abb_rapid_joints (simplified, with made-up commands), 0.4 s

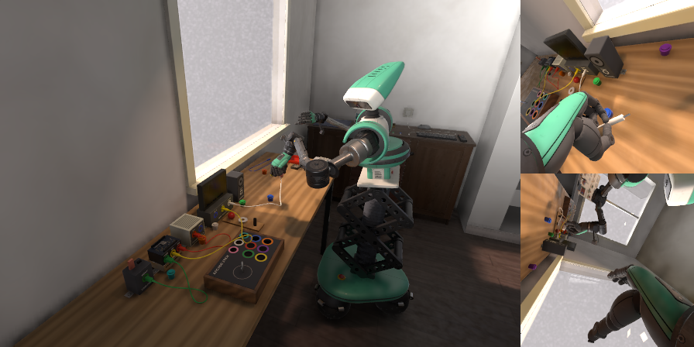R joints 13 56 8 114 140 -51 -134, 514 -215 296, 85 51 -13, -44 82 35, 96, tips 15 -12 123, 21 106 124, 4 106 125, -13 107 122, -28 104 102. L joints 68 61 -60 126 50 -107 105, 458 242 115, -6 -13 -99, -63 -77 14, 0, tips 17 -38 106, 19 -53 107, 7 -44 64, -10 -41 57, -22 -41 52. Torso joints 209. Base. Camera -35 1515 746, 39 -82 -41, -90 -43 0
T_ROB_R: MoveAbsJ [13.0,55.7,8.4,113.6,139.6,-50.6,-133.8], v10, fine, tool0;
T_ROB_R: g_MoveTo 96.0;
T_ROB_R: Set_thumb [15.0,-12.1,123.0];
T_ROB_R: Set_index [21.1,105.7,124.2];
T_ROB_R: Set_middle [4.0,106.4,125.3];
T_ROB_R: Set_ring [-12.5,106.8,121.6];
T_ROB_R: Set_little [-28.1,104.4,102.2];
T_ROB_L: MoveAbsJ [67.7,61.2,-59.7,126.3,49.8,-106.9,104.8], v10, fine, tool0;
T_ROB_L: g_MoveTo 0.0;
T_ROB_L: Set_thumb [17.2,-38.2,105.9];
T_ROB_L: Set_index [19.0,-53.2,107.2];
T_ROB_L: Set_middle [6.8,-44.2,64.1];
T_ROB_L: Set_ring [-10.2,-40.9,57.0];
T_ROB_L: Set_little [-21.5,-41.2,51.8];
Set_torso [209.0];
Set_base [0.0,0.0,0.0];

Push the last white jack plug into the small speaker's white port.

T_ROB_R: MoveAbsJ [12.9,55.6,8.3,113.5,139.5,-50.7,-134.0], v10, fine, tool0;
T_ROB_R: Set_thumb [14.9,-12.0,123.1];
T_ROB_R: Set_index [21.1,105.6,124.3];
T_ROB_R: Set_middle [3.9,106.3,125.3];
T_ROB_R: Set_ring [-12.6,106.7,121.6];
T_ROB_R: Set_little [-28.2,104.3,102.2];
T_ROB_L: MoveAbsJ [75.9,65.9,-58.6,126.8,60.6,-113.9,112.3], v200, fine, tool0;
T_ROB_L: g_MoveTo 0.3;
T_ROB_L: Set_thumb [18.5,-46.4,101.4];
T_ROB_L: Set_index [21.0,-44.2,102.2];
T_ROB_L: Set_middle [6.8,-44.7,63.1];
T_ROB_L: Set_ring [-10.0,-42.7,55.8];
T_ROB_L: Set_little [-21.2,-41.5,51.1];
Set_torso [209.9];
